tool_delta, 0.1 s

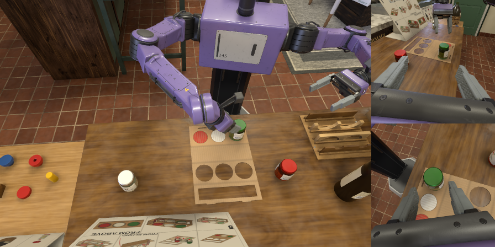R 142 661 442, 52 79 32, 52 0 -85, 59. L 460 614 511, -90 26 -35, -33 14 94, 94. Base. Camera 793, -2 83 55, 100 2 0

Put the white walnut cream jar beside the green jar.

R469502473469500540499 L500500500 B500500500
